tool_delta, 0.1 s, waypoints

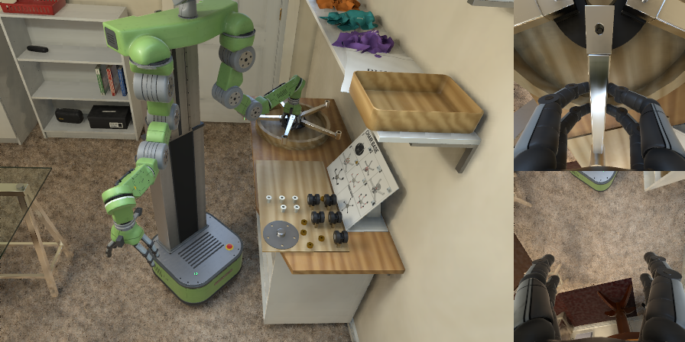R -335 1002 715, 0 100 0, 98 0 -19, 126, tips 18 -74 147, 18 74 147, -18 74 147, -18 -74 147. L 256 1094 1657, 0 100 0, 96 0 -27, 19, tips 18 16 145, 18 -19 146, -18 -18 146, -18 15 145. Base. Camera 1978, 5 65 76, 100 -7 0

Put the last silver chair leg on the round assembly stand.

R499500501499500499500 L500500528500499499486t500463476i500551461m500551459r500451462 B500500500
